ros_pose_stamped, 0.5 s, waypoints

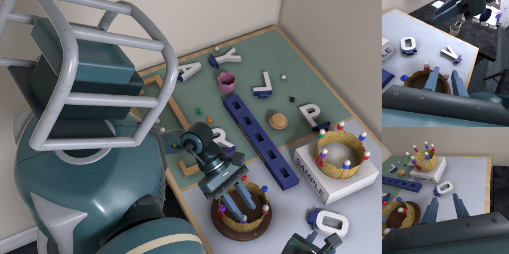R 438 -219 143, 71 38 -59, 46 -89 -1, 36. L 329 -64 120, 25 -73 -64, -95 -32 -1, 30. Base. Camera -2 -488 1145, 25 55 -80, 90 -43 -1
right_pose: {position: {x: 0.4381, y: -0.2188, z: 0.1425}, orientation: {x: -0.867, y: -0.212, z: -0.437, w: 0.110}}
right_gripper: {position: 0.0360}
left_pose: {position: {x: 0.3294, y: -0.0638, z: 0.1205}, orientation: {x: 0.733, y: -0.531, z: 0.349, w: 0.242}}
left_gripper: {position: 0.0305}
base: {forward: 0.0000, left: 0.0000, turn_left: 0.000}

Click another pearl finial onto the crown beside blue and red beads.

right_pose: {position: {x: 0.4382, y: -0.2186, z: 0.1424}, orientation: {x: -0.867, y: -0.212, z: -0.437, w: 0.110}}
left_pose: {position: {x: 0.4668, y: 0.0815, z: 0.1057}, orientation: {x: 0.812, y: -0.391, z: 0.393, w: 0.181}}
